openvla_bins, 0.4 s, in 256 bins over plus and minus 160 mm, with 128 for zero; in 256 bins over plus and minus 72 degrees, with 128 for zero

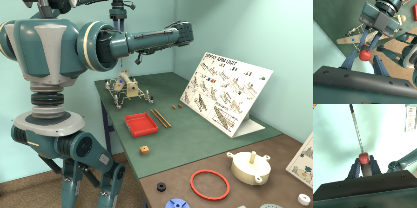R -209 -342 1177, -84 -18 51, -54 36 -76, 28. L -211 -411 1146, -1 91 42, -34 39 -85, 52. Base. Camera 466, 0 -91 -42

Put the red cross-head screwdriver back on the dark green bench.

132 129 129 125 131 132 0 125 95 106 128 141 134 121 128 128 128
